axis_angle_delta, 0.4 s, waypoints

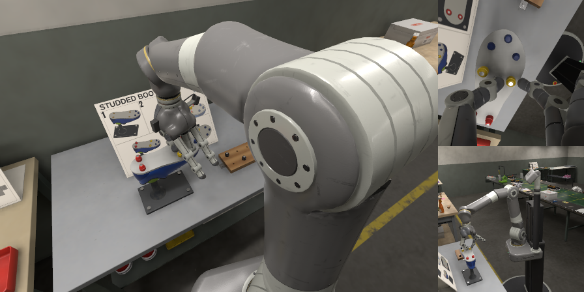R 480 148 216, 0 0 -100, -82 -58 0, 23, tips 0 -24 176, 30 119 162, 0 22 178, -30 125 157. Base. Head -14 46. Camera 18 137 694, 68 -17 -72, -24 -97 0

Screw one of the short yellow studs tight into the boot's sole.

position: -0.1 0.0 0.0; rotation: 0.00 0.01 1.00 44.1; gripper: 2.3; thumb: 0.0 0.0 0.0; index: 0.0 0.2 -0.3; middle: 0.0 0.0 0.0; ring: 0.0 -0.1 0.0
base: 0.0 0.0 0.0
